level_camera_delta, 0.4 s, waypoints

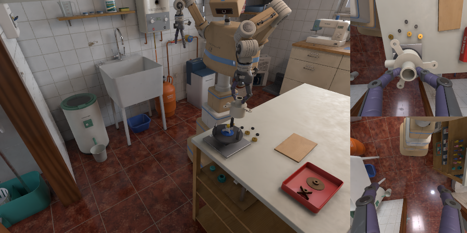R 20 315 1407, 0 100 0, 39 0 -92, 126, tips 0 -74 146, 0 74 147. L 286 449 814, 1 100 1, 53 0 -85, 27, tips 0 22 146, 0 -22 146. Base. Camera 702, -3 55 84, 100 5 0

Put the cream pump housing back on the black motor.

R500500500500500500500 L458514483500498500485t500478491i500532486 B499500500
